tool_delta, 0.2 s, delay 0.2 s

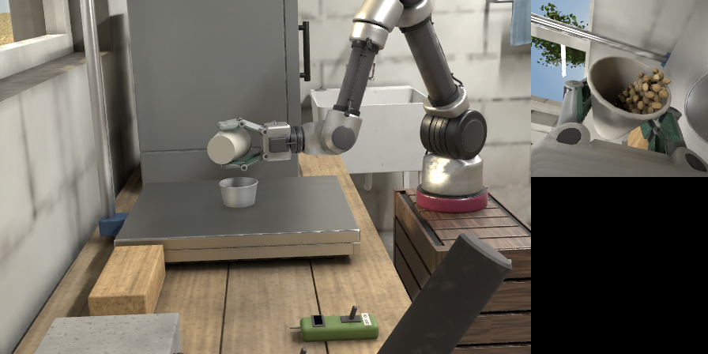R -104 346 1584, -98 0 -18, 0 100 -2, 74. Camera 528, -1 26 97, 100 4 0

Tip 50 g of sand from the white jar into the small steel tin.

R478501510500500499496
